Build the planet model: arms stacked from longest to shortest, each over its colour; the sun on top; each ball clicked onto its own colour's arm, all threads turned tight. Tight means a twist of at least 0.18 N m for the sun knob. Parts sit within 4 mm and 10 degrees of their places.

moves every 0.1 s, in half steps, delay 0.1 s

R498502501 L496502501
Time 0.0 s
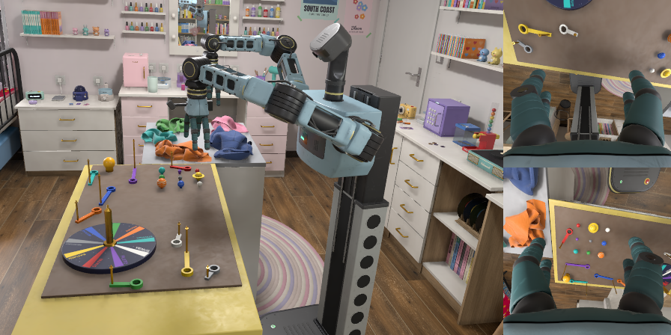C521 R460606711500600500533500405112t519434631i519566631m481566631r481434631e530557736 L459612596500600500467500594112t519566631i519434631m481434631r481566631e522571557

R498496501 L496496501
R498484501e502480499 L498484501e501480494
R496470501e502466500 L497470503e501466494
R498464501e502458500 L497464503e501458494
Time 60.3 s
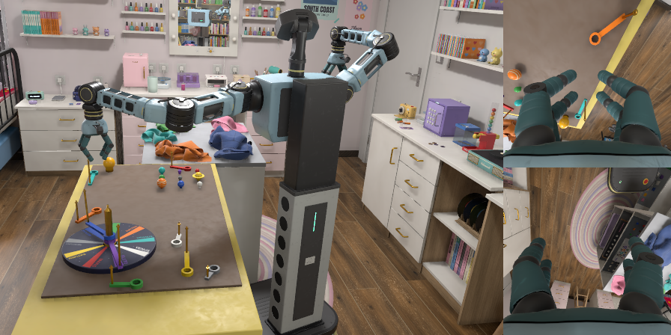C521 R606599816500600500410500456112t519434631i519566631m481566631r481434631e641550751 L366642642500600500411500454028t518522631i519478631m481478631r481523631e437598633

B524492447
B518495460
B510497478
hold
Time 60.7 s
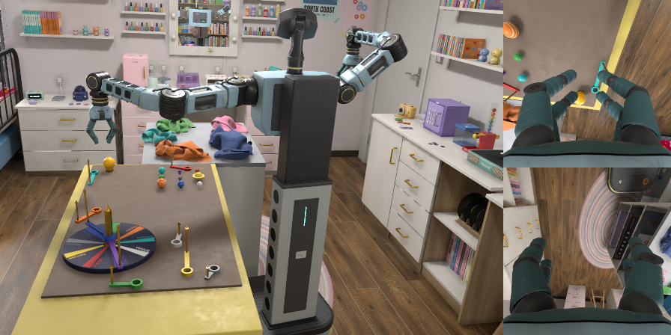C521 R624601818500600500405499469112t519434631i519566631m481566631r481434631e648550746 L361641679499600499405499468028t518522631i519478631m481478631r481523631e430599654

hold
hold
hold
hold
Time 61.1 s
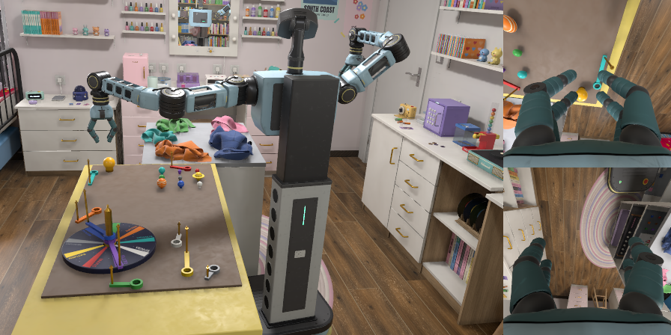C521 R624599816500600500405500469112t519434631i519566631m481566631r481434631e647550746 L360642678500600500405500468028t518522631i519478631m481478631r481523631e430599654

hold
hold
hold
hold
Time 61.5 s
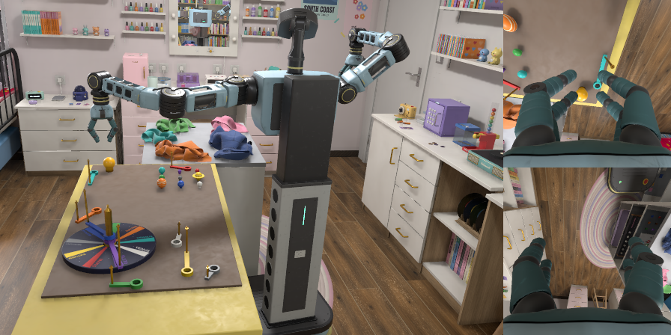C521 R624600817500600500405500469112t519434631i519566631m481566631r481434631e647550746 L360642678500600500405500468028t518522631i519478631m481478631r481523631e430599654

hold
hold
hold
hold
Le506484491
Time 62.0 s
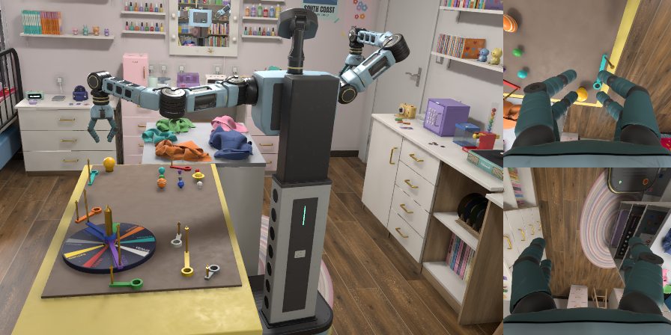C521 R624600817500600500405500469112t519434631i519566631m481566631r481434631e647550746 L360642678500600500405500468028t518522631i519478631m481478631r481523631e430599654

Le504472491
hold
hold
hold
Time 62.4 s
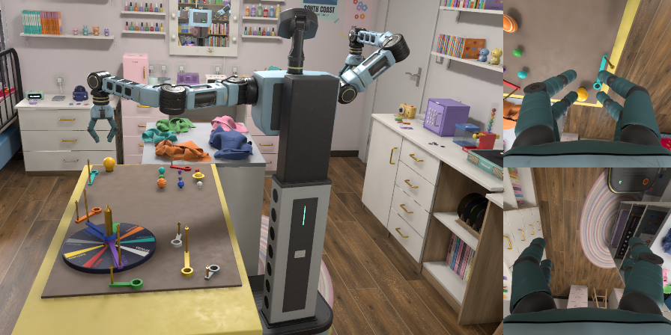C521 R624600817500600500405500469112t519434631i519566631m481566631r481434631e647550746 L361642679500600500405500468028t518522631i519478631m481478631r481523631e431595653

hold
B496500496
B485500483
B471500466
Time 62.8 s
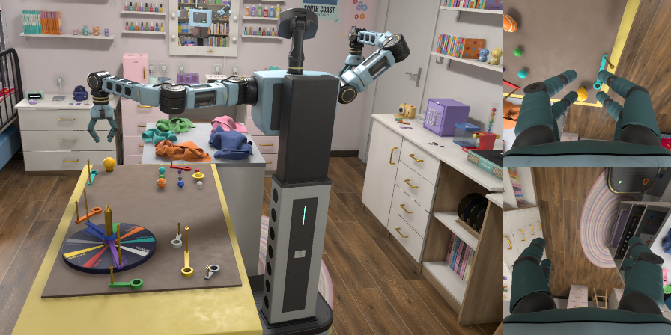C521 R625600816500600500405500470112t519434631i519566631m481566631r481434631e649550741 L360642680500600500405500468028t518522631i519478631m481478631r481523631e431595653

B462500455
B462500457
B473500470
B489500487
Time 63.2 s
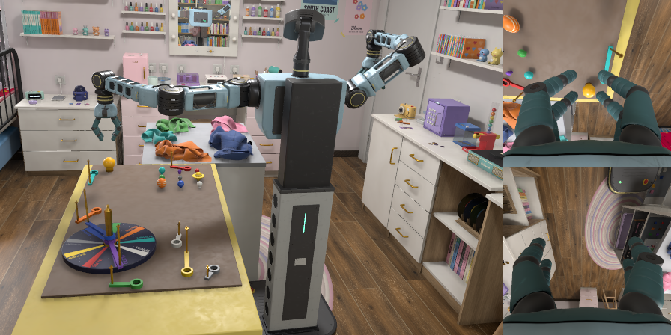C521 R643599788500600501402500482112t519434631i519566631m481566631r481434631e657550716 L364641685500600501402500480028t518522631i519478631m481478631r481523631e430595653

hold
hold
hold
hold
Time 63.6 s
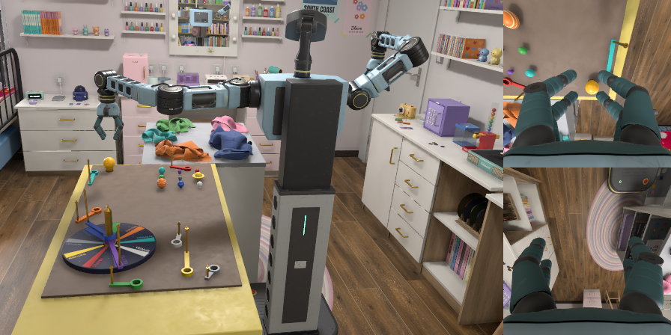C521 R643600790500600499401500483112t519434631i519566631m481566631r481434631e657550716 L363642690500600499402500481028t518522631i519478631m481478631r481523631e430595654

hold
hold
hold
hold
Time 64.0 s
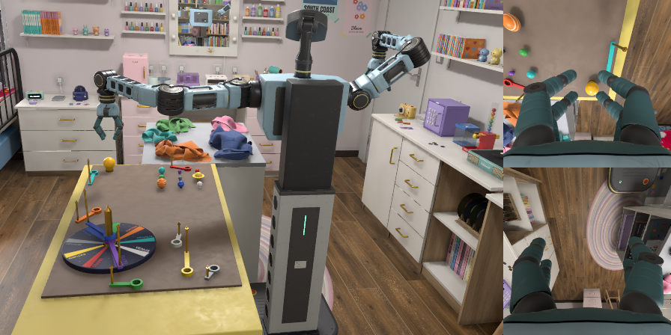C521 R644600788500600500401500483112t519434631i519566631m481566631r481434631e657550716 L364642688500600500402500481028t518522631i519478631m481478631r481523631e430595653

hold
hold
hold
B502500502
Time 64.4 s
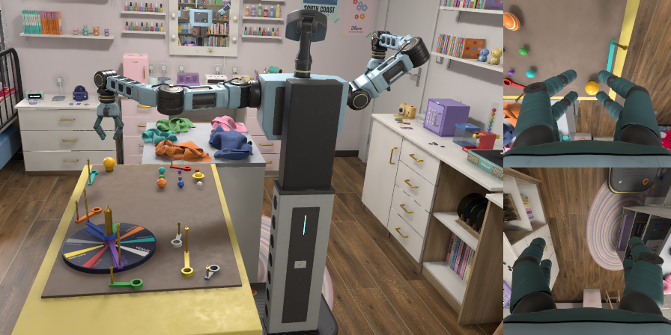C521 R644600788500600500401500483112t519434631i519566631m481566631r481434631e658550716 L364642688500600500402500481028t518522631i519478631m481478631r481523631e430595653

B512500510
B526499522
B537499531
B538499532
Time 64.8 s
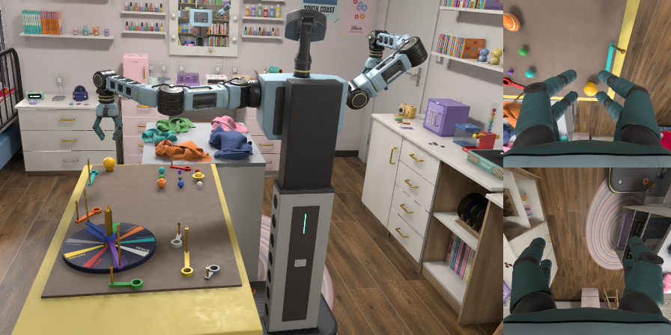C521 R638599798500600501402500479112t519434631i519566631m481566631r481434631e654550732 L363642686500600500403500477028t518522631i519478631m481478631r481523631e430595656

B529499523
B514499510
hold
hold
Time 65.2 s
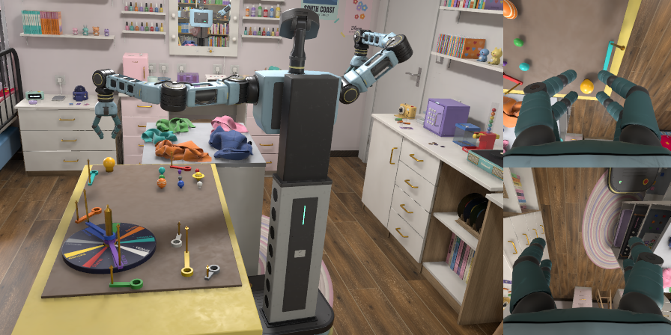C521 R630600816500600499404500473112t519434631i519566631m481566631r481434631e651550741 L361642688500600499404500472028t518522631i519478631m481478631r481523631e431595658

hold
hold
hold
hold
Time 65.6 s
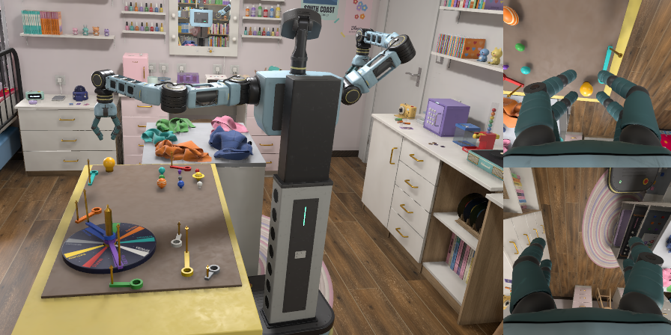C521 R631600814500600500404500473112t519434631i519566631m481566631r481434631e651550742 L362641686500600500404500472028t518522631i519478631m481478631r481523631e431595658

hold
hold
hold
hold
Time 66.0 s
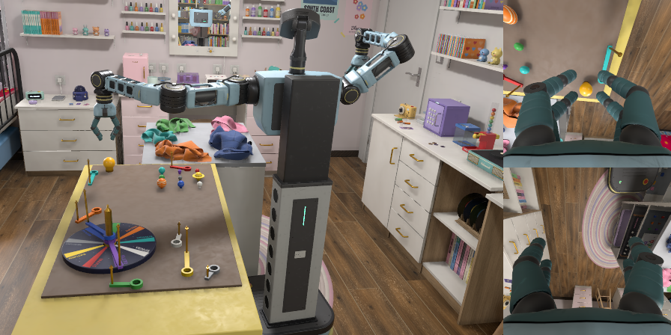C521 R630600813500600500404500473112t519434631i519566631m481566631r481434631e651550741 L362642686500600500404500472028t518522631i519478631m481478631r481523631e431595658

hold
L490504506500514500500
L485504511500530500500
L474504520500554502500
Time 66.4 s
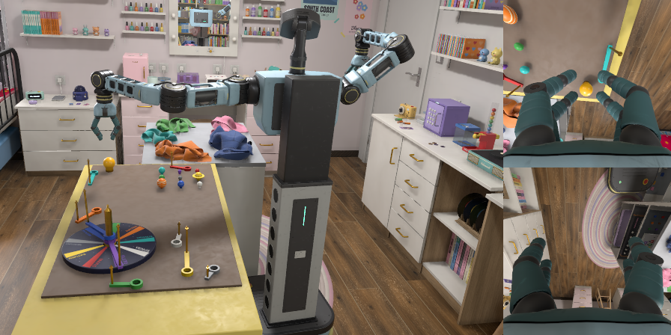C521 R630600813500600500404500473112t519434631i519566631m481566631r481434631e651550741 L361642686500600500403500476028t518522631i519478631m481478631r481523631e430595659

L466504526500572502500
L459504533498586501500
L456504534497592503500
L454504536497596503500
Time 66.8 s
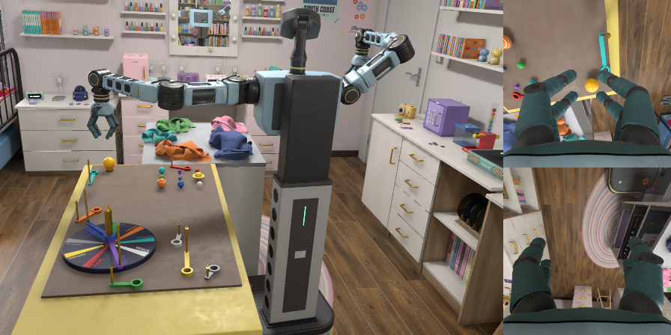C521 R630600813500600500404500473112t519434631i519566631m481566631r481434631e651550741 L356642691499600500402499519028t518522631i519478631m481478631r481523631e425593666

L454504534497598503500
L454504534497598503500
L454506534497596503500
L456506534497592503500
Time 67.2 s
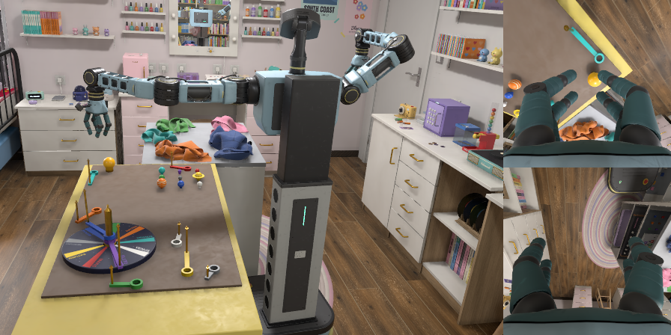C521 R630600813500600500404500473112t519434631i519566631m481566631r481434631e651550741 L348642696497600500429498571028t518522631i519478631m481478631r481523631e421593676

L459506531495586503500
L467504524495570503500
L475504518498550501500
L483504510498528501500
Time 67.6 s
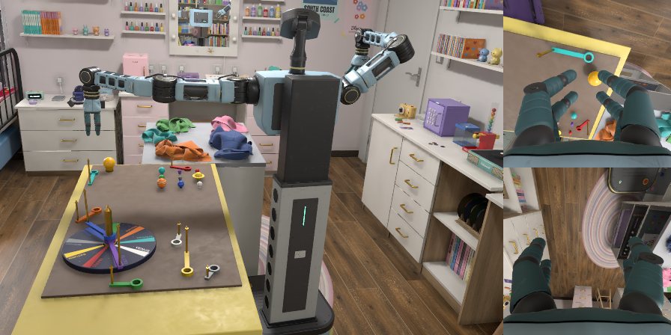C521 R630600814500600500404500473112t519434631i519566631m481566631r481434631e651550741 L342642701496600499471500596028t518522631i519478631m481478631r481523631e418593687

L488504505500514500500
hold
L493504502500502500500
hold
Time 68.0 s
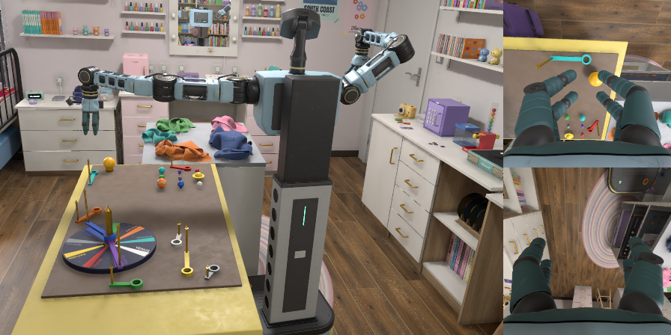C521 R630600813500600500404500473112t519434631i519566631m481566631r481434631e651550741 L341642702496600500480499598028t518522631i519478631m481478631r481523631e417593689

hold
hold
hold
L492504500
hold
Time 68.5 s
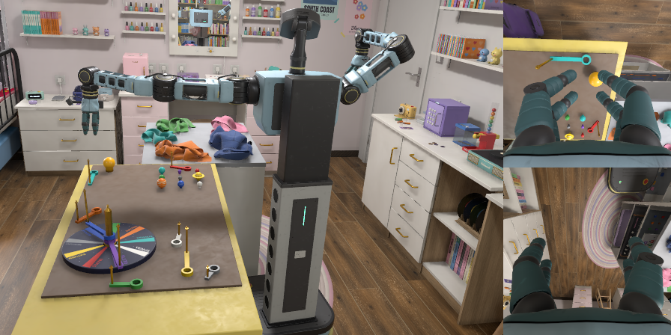C521 R630600813500600500404500473112t519434631i519566631m481566631r481434631e651550741 L341642702495600499480500598028t518522631i519478631m481478631r481523631e417593690

hold
hold
L494506500
R498506501 L494510500
R498518501e503518497 L493520502e501514494
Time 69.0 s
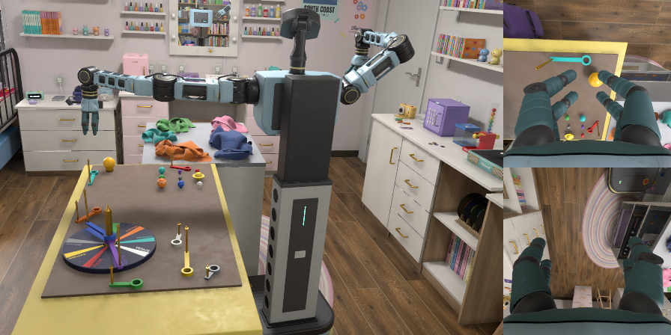C521 R630600813500600500404500473112t519434631i519566631m481566631r481434631e651550741 L341642702495600499480500598028t518522631i519478631m481478631r481523631e417593691

R497534503e503534497 L493536502e502530492
R495550503e503548497 L495552503e501544490
R495560503e505554497 L496564501e501550488
R496560501e503554495 L496562501e501550490
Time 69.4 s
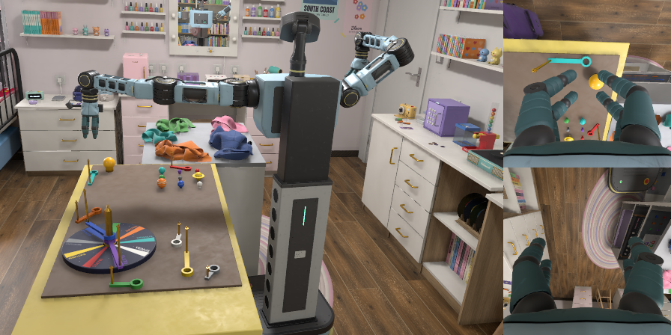C521 R630606814500600500404500473112t519434631i519566631m481566631r481434631e651557741 L341648702495600499480500598028t518522631i519478631m481478631r481523631e417600690

R498556501e503552495 L494558500e502550492
R498552501e501552496 L493552502e502548492
R498550501e501552496 L495552503e502550492
R498552501e503554497 L496556501e502552490
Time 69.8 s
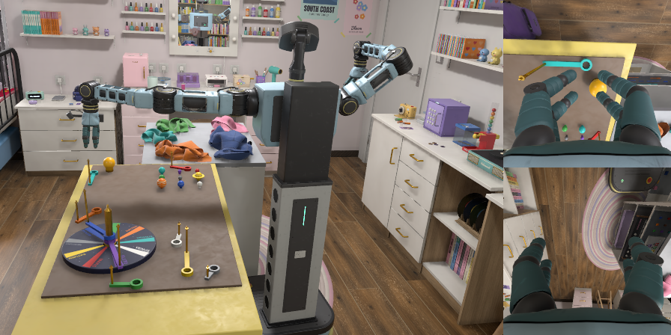C521 R630616813500600500404500473112t519434631i519566631m481566631r481434631e651566741 L340658702495600499480500598028t518522631i519478631m481478631r481523631e417608690

R498552501e501554496 L496556501e502552492
R498554501e503554497 L494558500e502552492
R497552503e501552496 L495554503e501550494
R497552503e503552497 L496554501e502550492
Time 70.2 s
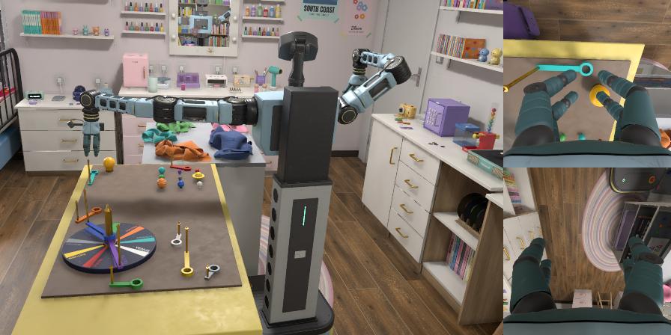C521 R630625813500600500404500473112t519434631i519566631m481566631r481434631e652575741 L340667702495600499480500598028t518522631i519478631m481478631r481523631e417618690

R496546501e501550496 L496548501e502548492
R496536501e499546496 L494538500e501544494
hold
L496512501
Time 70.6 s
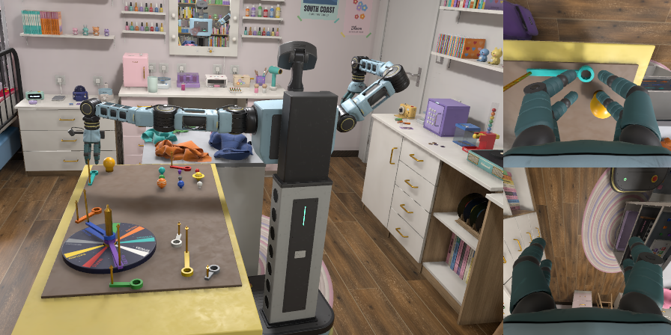C521 R630632813500600500404500473112t519434631i519566631m481566631r481434631e651583741 L340674702495600499480500598028t518522631i519478631m481478631r481523631e417626691

hold
hold
hold
hold
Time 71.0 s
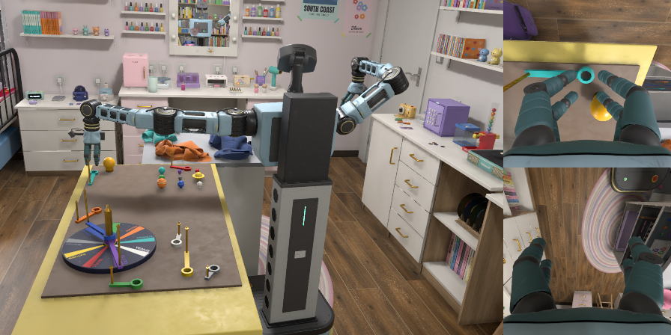C521 R630632813500600500404500473112t519434631i519566631m481566631r481434631e651583741 L341675702495600499480500598028t518522631i519478631m481478631r481523631e417626690

L496520501500498500500
L498536500500494500500
R498502501 L499552498
L499558498498496500500
L496552499
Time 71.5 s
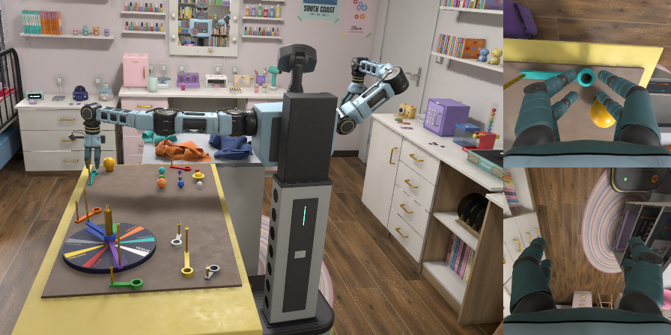C521 R630632813500600500404500473112t519434631i519566631m481566631r481434631e651583741 L341681702495600499478500598028t518522631i519478631m481478631r481523631e418627688

L496542499
L496526501
hold
Lt500496500i500505500m500504500r500495500
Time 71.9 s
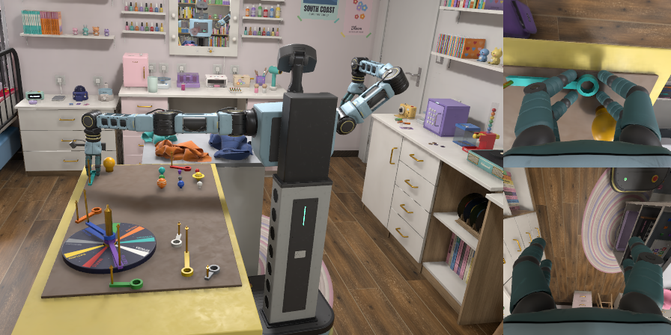C521 R630633813500600500404500473112t519434631i519566631m481566631r481434631e651583741 L341686701495600498477500597028t518522631i519478631m481478631r481522631e417628689

hold
Lt500496500m500504500r500495500
L494508500500500500500t500496500i500505500m500504500r500494500
Lt500496500i500505500m500504500
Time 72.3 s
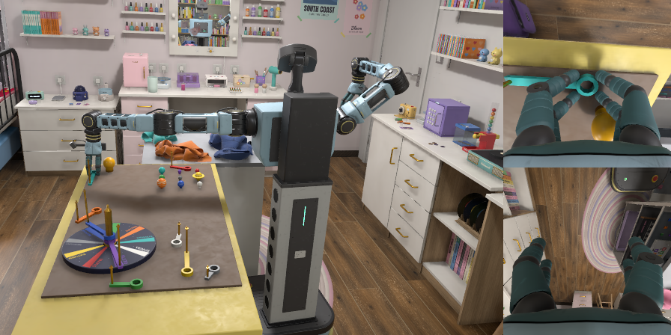C521 R630633813500600500404500473112t519434631i519566631m481566631r481434631e651583741 L341686702495600499477500597020t518518631i519482631m481482631r481520631e417628689

Lt500496500i500505500m500504500r500494499
Lt500496500i500505500m500504500r500494499
Lt500498500i500505500m500502500
Li500502499m500502499r500497499
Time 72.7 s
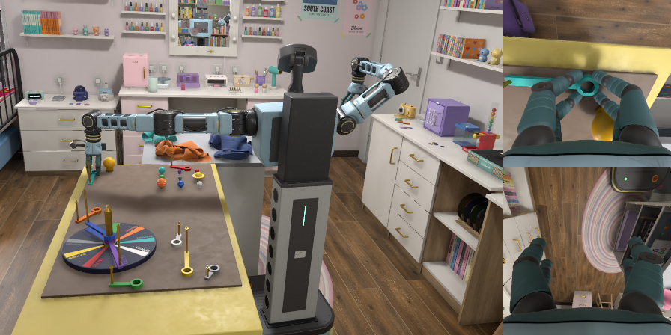C521 R630633813500600500404500473112t519434631i519566631m481566631r481434631e651583741 L341686702495600499477500597011t518514631i519487631m481485631r481517631e417628689

Lt500496499i500507497m500507498r500493498
Lt500493497i500511495m500511496r500489496
L494508500
hold
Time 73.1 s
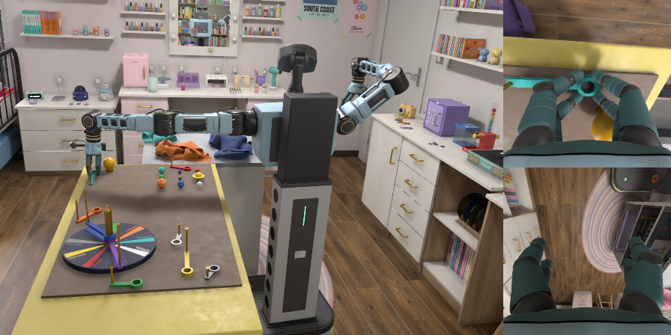C521 R630633813500600500404500473112t519434631i519566631m481566631r481434631e651583741 L341687702495600499477500597008t519513630i519489631m481487630r481515630e417628689

hold
L494510500
L494512500
L494514500
hold
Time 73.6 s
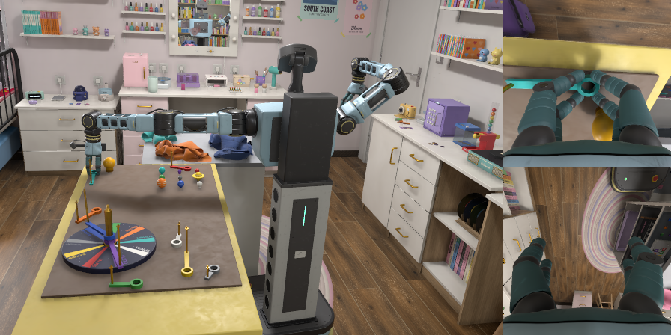C521 R630633813500600500404500473112t519434631i519566631m481566631r481434631e651583741 L341687701495600499477500597007t519512630i519489630m481488630r481515630e417628689

hold
hold
L493506502
L491498502
L491492502
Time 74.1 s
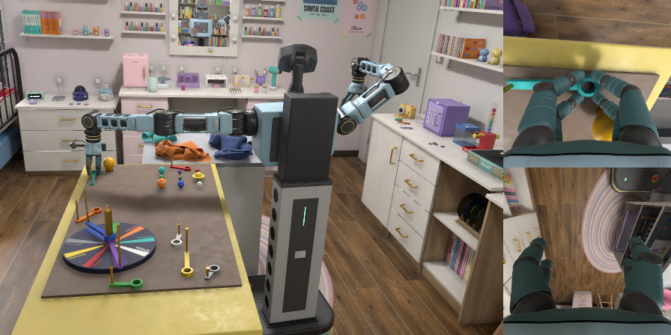C521 R630633813500600500404500473112t519434631i519566631m481566631r481434631e651583741 L341687701496600499477500597007t519512630i519489630m481488630r481515630e417628689

L494486500
L496488501
hold
L496502501
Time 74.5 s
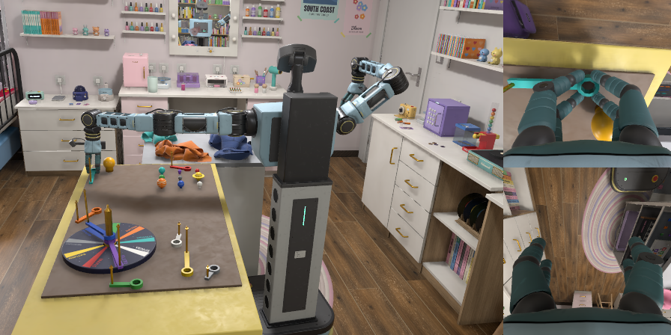C521 R630633813500600500404500473112t519434631i519566631m481566631r481434631e651583741 L341684701495600499477500597007t519512630i519489630m481488630r481515630e418627688

hold
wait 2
L496502501
R498494501e503496497 L496496501e501492496
R498482501e503482497 L496484501e501478496
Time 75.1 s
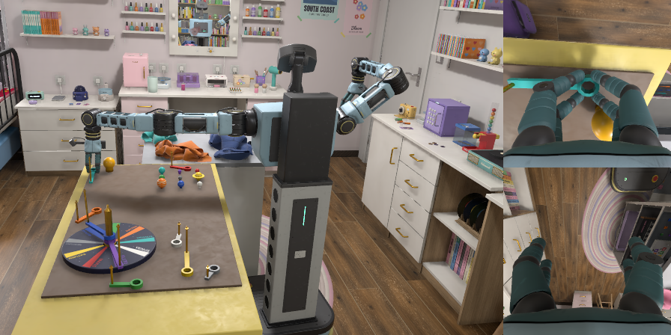C521 R630632813500600500404500473112t519434631i519566631m481566631r481434631e651583741 L341684701495600499477500597007t519512630i519489630m481488630r481514630e418627688

R498466501e503466497 L496468501e501462496
R498450501e500452498 L496454501e501450494
R498438501e499446498 L496440501e501444494
R497440503e499446498 L496444501e501444494
